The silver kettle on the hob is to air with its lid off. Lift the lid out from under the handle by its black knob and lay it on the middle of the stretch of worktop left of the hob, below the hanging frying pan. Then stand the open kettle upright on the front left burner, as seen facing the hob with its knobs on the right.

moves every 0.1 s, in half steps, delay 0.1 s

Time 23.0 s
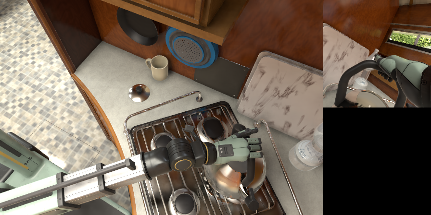C561 R561689321564575518577436494000t556599578i522563595m505553584r488556588e484675304

R510494497i500496496m500498496r500498497
R510494497t499500500i500496496m500498496r500498497
R510492497i500497496m500499496r500498497
R510492497i500497496m500499496r500498497
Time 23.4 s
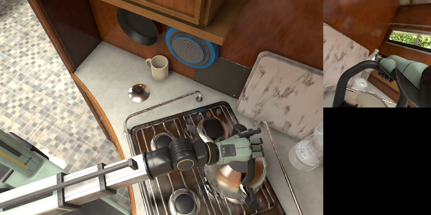C561 R562689321564575518576436494000t555600578i522559591m505549580r488554585e485675304

R510492497i500497496m500499496r500498497
R508490497i500497496m500499496r500498497
R506486497i500497496m500499496r500498497
R506480497i500497496m500499495r500498496
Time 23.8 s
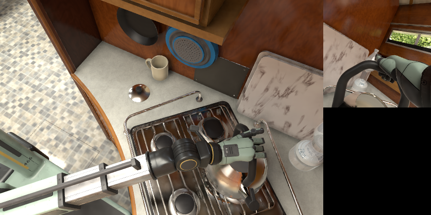C561 R565689321564574518576436494000t554600578i522555588m505545576r488551580e488674304

R504470500t501500500i500497496
R504460498t504499501i500497496m500499495r500499496
R502448498t507497502i500497496r500499496
R502446498498500502500t508496502i500497496m500500495
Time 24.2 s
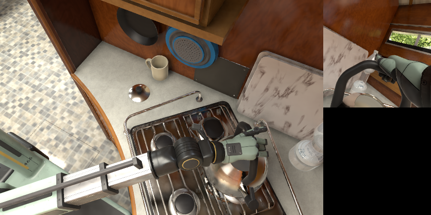C561 R566686321564574518576435494000t556600578i522552586m505543573r488549577e489672304

R500454498i500498496m500500495r500499497
R500472498i500498496r500499497
Ri500498496m501500495r500499497
Ri500498496r500499497
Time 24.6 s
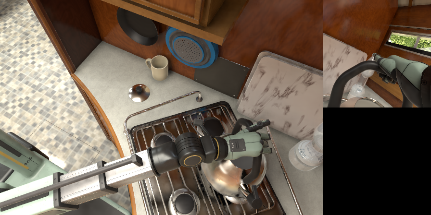C561 R566679322564574518576436494000t562597579i522549584m505541569r488547574e490666304

Ri500498496m500500495r500499497
R498494498498500502500i500498496r500499497
R490494501m500500496r500500497
R479494506r500500497
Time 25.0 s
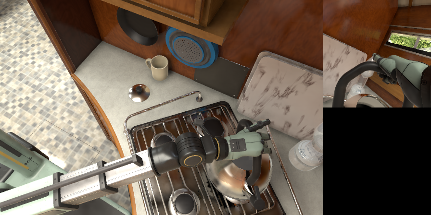C561 R567679322564574519576436494000t563597579i522547582m505538566r488544571e490666304

R463494514496498502500i500499497m500500497r500500497
R452494521i500499497m500500497r500500498
R441494530r500500498
R429496535498498502500m500501497
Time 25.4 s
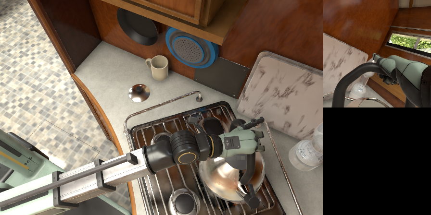C561 R562679324564575518576436495000t564596580i522546582m505537564r488544569e485666305

R420496540498496502500m500501497
R412496543r500501497
R408496546498494502500i500499497m500500498r500500498
R406496548m500500498
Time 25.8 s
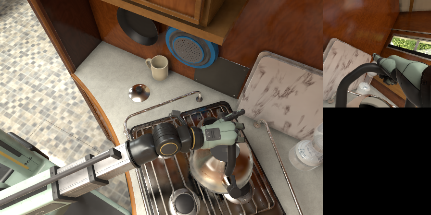C561 R547679332564575519576436497000t564596580i522545581m505537561r488544568e469667311

R406498548498496502500i500499497
R406498546498496502500m500501497r500501497
R408496546498494504500r500501497
R412496545498494504500
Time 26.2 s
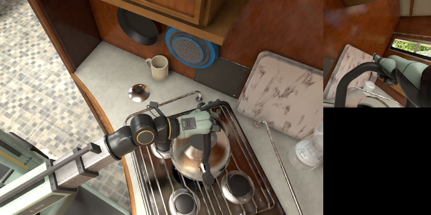C561 R533680340564574521576435498000t564596580i521544581m505536560r488542568e458668316

R418498541i500500496m500501498r500500498
R427500534498496502500
R438502522m500501498
R447506513i500500497m500501498r500501497
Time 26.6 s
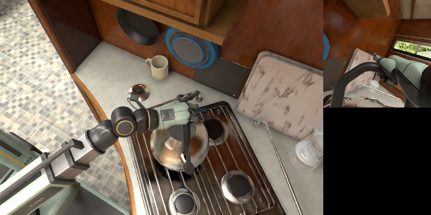C561 R516681348563575523577436500000t564596579i521543580m505536559r488542567e443670320

R456510506
R462514500
R467514495m501501498
R473512493
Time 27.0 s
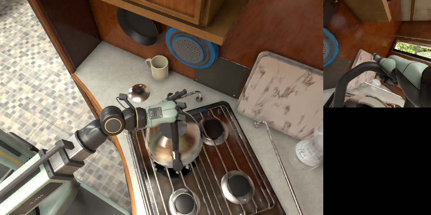C561 R509684350563574523577436500000t564596579i521543581m505535558r489541566e436673320

R479510494m500501498r500501498
R483508494i501500496
R485508493r499501497
R485508491
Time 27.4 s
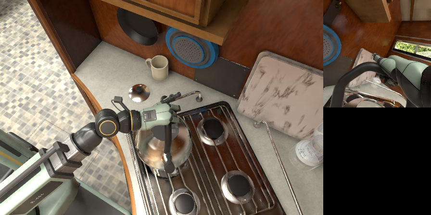C561 R505687349562574524577436500000t564596579i522543580m505535557r489541566e433675319

R487506493
hold
hold
R498496498r500501497
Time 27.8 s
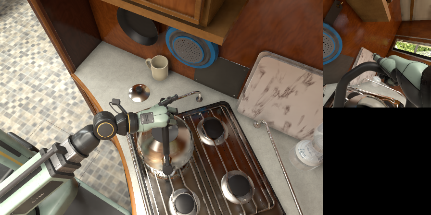C561 R504688349562575524577436500000t563596579i522543580m505535557r488540565e432676319

hold
hold
R500500498498500500500i500501500m500500504r500502502
Ri500511513m500507527r500507519
